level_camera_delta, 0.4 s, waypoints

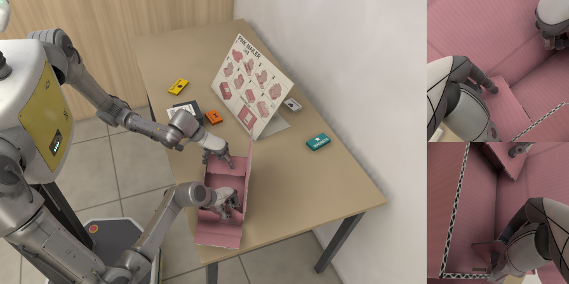R 67 1048 579, 39 88 -28, 59 0 81, 0, tips 18 42 121, 20 56 122, 7 50 65, -11 47 60. L 25 1012 768, 17 98 -5, -96 17 23, 70, tips 8 12 132, 18 -101 137, 7 -47 80, -11 -43 72. Base. Camera 1884, 0 75 66, 100 0 0

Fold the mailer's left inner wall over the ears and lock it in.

R501512497500500501500t504528485i506476481m500499503r500500500 L503509500503501511488t501495502i500497499m500500500r500500500 B500500500
